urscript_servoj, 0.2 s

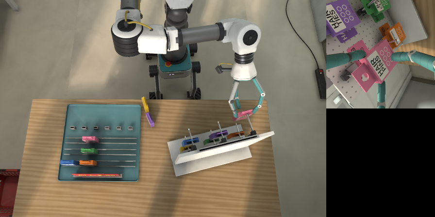R joints 111 9 -92 106 65 -86 -29, 653 158 258, 63 9 -77, -51 80 -32, 54, tips 0 -36 199, 23 13 198, -31 20 200. Torso joints 270. Base. Camera 890 -165 1139, -30 3 -95, 10 100 0
servoj([1.9412, 0.1604, -1.6060, 1.8556, 1.1259, -1.5022, -0.5095])
rq_move(177)
set_thumb([0.000, -0.036, 0.199])
set_index([0.023, 0.013, 0.198])
set_middle([-0.031, 0.020, 0.200])
set_torso([0.270])
set_base([0.000, 0.000, 0.0000])

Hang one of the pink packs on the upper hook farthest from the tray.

servoj([1.9325, 0.1475, -1.6127, 1.7919, 1.1207, -1.4775, -0.5546])
rq_move(199)
set_thumb([0.000, -0.031, 0.198])
set_middle([-0.025, 0.012, 0.198])
set_base([0.000, 0.000, 0.0002])
